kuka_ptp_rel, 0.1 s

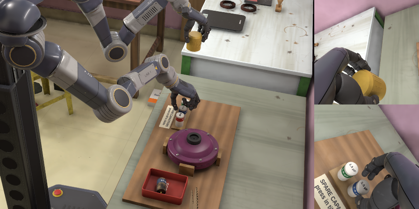R joints -21 50 -69 55 14 -60 60, 474 203 78, 0 0 -100, 92 40 0, 40, tips 16 20 124, 23 75 125, 6 76 125, -10 40 65, -21 40 59. L joints 39 29 -11 104 5 -95 2, 478 421 252, 0 0 -100, -89 -46 0, 50, tips 14 -14 124, 21 -76 126, 4 -81 125, -13 -76 122, -27 -75 109. Torso joints 674. Base. Camera 599 -1160 1123, -13 78 -61, 98 19 4

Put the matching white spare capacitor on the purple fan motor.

R: PTP_REL {A1 -0.49, A2 -0.25, A3 0.05, A4 -1.08, A5 -0.28, A6 0.90, A7 0.27}
R: GRIP(45.8)
L: GRIP(34.5)
